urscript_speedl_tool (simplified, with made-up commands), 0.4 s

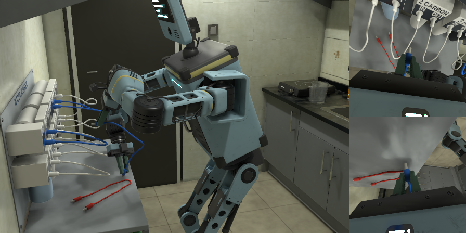R -233 717 1425, 21 80 -56, 81 17 55, 14. L -302 459 1339, -46 89 1, -25 -14 96, 14. Base. Camera 1532, 0 31 95, 100 1 0

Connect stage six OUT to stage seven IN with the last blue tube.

right: speedl(in_tool([-0.024, -0.004, -0.032, 0.00, 0.00, 0.00]), a=5)
right: rq_move(255)
left: speedl(in_tool([0.000, 0.000, 0.000, 0.00, 0.00, 0.00]), a=5)
left: rq_move(255)
set_base([0.000, 0.000, 0.000])
